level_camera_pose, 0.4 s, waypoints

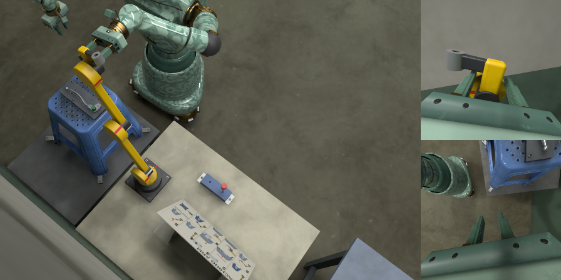R -539 1623 1120, 10 99 -6, -53 0 -85, 30. L -305 1200 721, -61 -1 -80, -72 42 55, 62. Base. Camera 1877, 6 93 35, 100 -7 0
R365906530510599494447500415030 L424800430439499420428542555062 B500500500

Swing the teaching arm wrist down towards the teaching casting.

L424800430439499420428542555027
